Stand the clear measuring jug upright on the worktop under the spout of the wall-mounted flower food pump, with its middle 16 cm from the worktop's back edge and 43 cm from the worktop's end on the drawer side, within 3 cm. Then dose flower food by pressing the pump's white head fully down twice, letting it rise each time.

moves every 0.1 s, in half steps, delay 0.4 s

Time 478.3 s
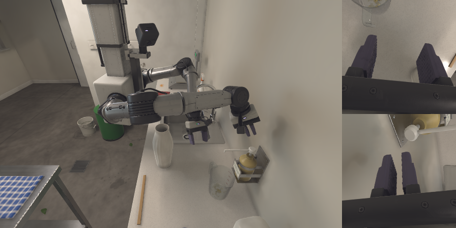C533 R574599374552585488417553518021e470560356 L532638397516585449405499470060e521575498

R496496501500500500540
R500502500500500500533
hold
hold
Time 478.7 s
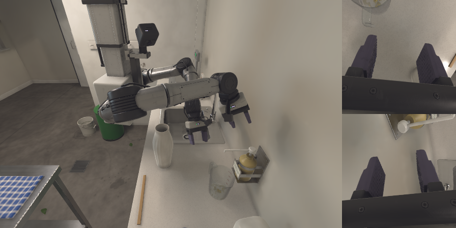C533 R564589374551585489417553518057e463556354 L532638397516585449405500470060e521575498

hold
hold
hold
hold
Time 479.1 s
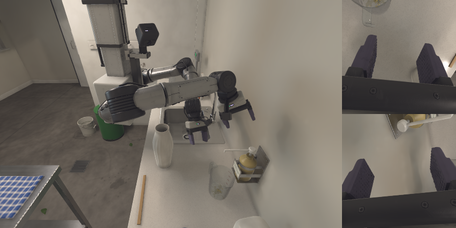C533 R564589374552585489417553518093e463556354 L532638397516585449405500470060e521575498

hold
hold
hold
hold
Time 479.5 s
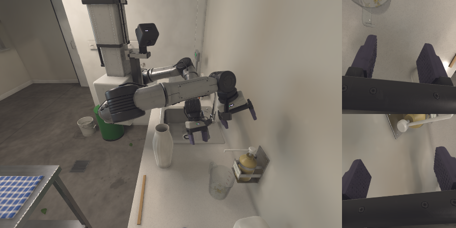C533 R564589374552585489417553518094e463556354 L532638397516585449405500470060e521575498

hold
hold
hold
hold
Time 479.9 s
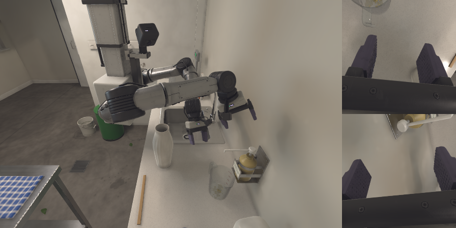C533 R564589374552585489417553518094e463556354 L532638397516585449405500470060e521575498

hold
hold
hold
hold
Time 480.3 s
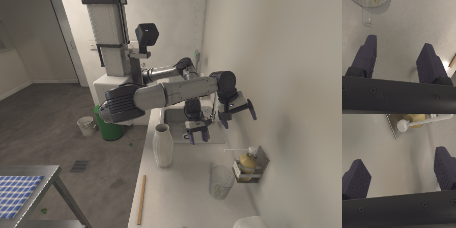C533 R564589374552585489417553518094e463556354 L532638397516585449405500470060e521575498

hold
hold
hold
hold
